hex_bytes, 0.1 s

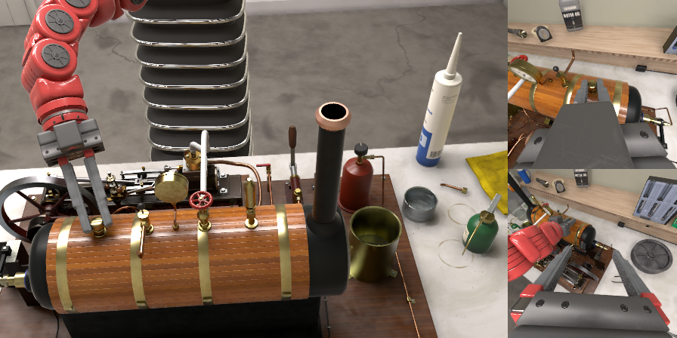R -462 468 644, 48 62 -62, -85 16 -49, 80. L -232 613 502, 33 51 -80, -93 1 -38, 16. Camera 1782, -2 72 70, 100 3 0

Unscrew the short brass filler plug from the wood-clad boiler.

7FF8007FF8008008000007FF8017FF800800800FF2
